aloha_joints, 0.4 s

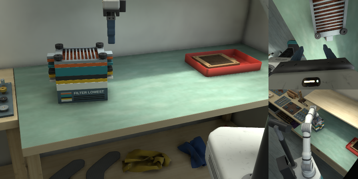R joints -59 29 79 0 73 142, 363 504 1038, -1 -1 -100, 99 12 -1, 70. Torso joints 435. Camera -539 426 1302, 90 0 -45, 1 -100 3
[-1.027, 0.503, 1.375, 0.006, 1.273, 2.475, 0.64, 0.435]

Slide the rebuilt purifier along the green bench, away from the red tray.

[-1.027, 0.360, 1.486, 0.006, 1.309, 2.475, 0.64, 0.435]
